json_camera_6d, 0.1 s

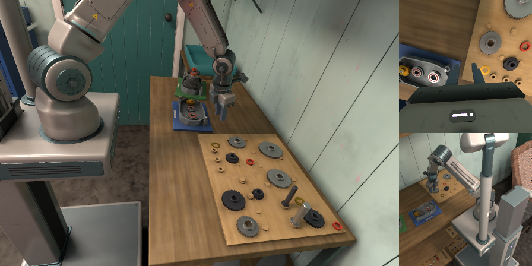R 84 -74 881, 1 71 70, 46 62 -64, 30. Base. Camera 1341, 15 -79 -59
{"arm": {"position": [0.084, -0.074, 0.881], "rotation": [0.888, -0.330, 0.321, 0.460, 0.619, -0.636], "gripper": 0.030}, "base": [0.000, 0.000, 0.000]}

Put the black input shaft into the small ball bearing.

{"arm": {"position": [0.112, -0.045, 0.845], "rotation": [0.931, -0.242, 0.273, 0.365, 0.636, -0.680], "gripper": 0.030}, "base": [0.000, 0.000, 0.000]}
